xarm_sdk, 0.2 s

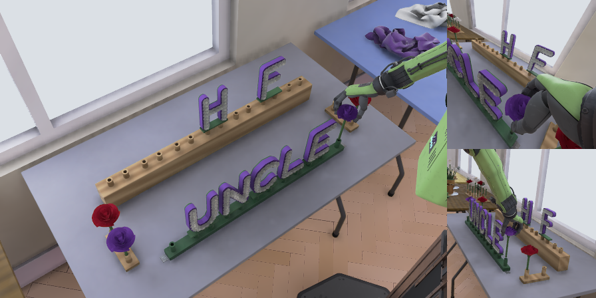R 271 -478 961, 10 30 -95, 97 -22 3, 51, tips 15 14 124, 21 81 125, 4 80 125, -12 76 122. Base. Camera 343 617 2055, 20 -58 -79, -94 -33 1
arm.set_servo_cartesian([271.3, -478.0, 960.7, 178.0, -18.5, 77.7])
arm.set_gripper_position(454)
arm.move_thumb(14.7, 14.3, 124.4)
arm.move_index(20.6, 80.9, 125.3)
arm.move_middle(4.0, 80.3, 124.9)
arm.move_ring(-12.1, 76.1, 122.0)
base.move(0.0, 0.0, 0.0)

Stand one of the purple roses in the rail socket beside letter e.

arm.set_servo_cartesian([269.5, -477.7, 957.3, 177.6, -17.8, 77.1])
arm.set_gripper_position(323)
arm.move_thumb(15.1, 18.6, 124.1)
arm.move_index(20.8, 77.6, 125.2)
arm.move_middle(4.0, 79.4, 124.8)
arm.move_ring(-12.1, 76.4, 121.9)
base.move(0.3, 0.0, 0.0)
